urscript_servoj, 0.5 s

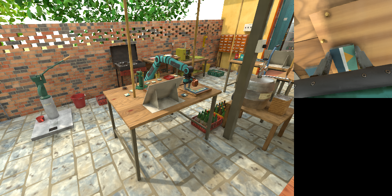R joints 96 36 63 0 81 1, -37 -933 41, 0 1 -100, 99 -12 0, 57. Base. Camera -1317 -1858 697, 52 72 -45, 79 -61 -5
servoj([1.6755, 0.6300, 1.1033, 0.0010, 1.4087, 0.0137])
rq_move(123)
set_base([0.000, 0.000, 0.0000])

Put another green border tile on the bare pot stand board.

servoj([1.6754, 0.6313, 1.1078, -0.0004, 1.4028, 0.0141])
rq_move(97)
set_base([0.000, 0.000, -0.0001])
